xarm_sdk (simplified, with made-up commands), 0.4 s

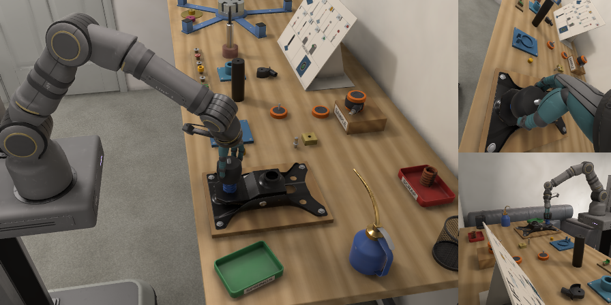R 511 -49 124, -12 -16 -98, 59 78 -21, 57, tips 13 5 104, 21 74 105, 6 74 105. Base. Camera 396 -820 817, 11 76 -64, 99 -15 -1
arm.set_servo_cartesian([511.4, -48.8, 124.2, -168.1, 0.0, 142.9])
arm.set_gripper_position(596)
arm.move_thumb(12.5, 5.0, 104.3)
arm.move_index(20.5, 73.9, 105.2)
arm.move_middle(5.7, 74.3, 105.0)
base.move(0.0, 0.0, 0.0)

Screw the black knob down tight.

arm.set_servo_cartesian([511.4, -49.6, 124.0, -168.1, 0.0, 81.7])
arm.set_gripper_position(443)
arm.move_thumb(12.9, 23.8, 103.3)
arm.move_index(19.2, 64.2, 105.1)
arm.move_middle(5.6, 65.7, 104.1)
base.move(0.1, 0.0, 0.0)
